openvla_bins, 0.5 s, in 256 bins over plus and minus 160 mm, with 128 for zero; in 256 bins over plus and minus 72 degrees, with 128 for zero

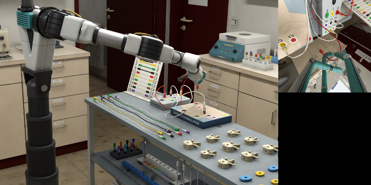R 313 -51 2322, 22 32 92, 6 -95 31, 33, tips 0 53 154, 7 3 198, -6 2 199. Base. Camera 763, 2 -96 -28

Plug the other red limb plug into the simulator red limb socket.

127 162 138 128 128 128 25 128 128 128 128 128 128 128 128 128 128 128 128
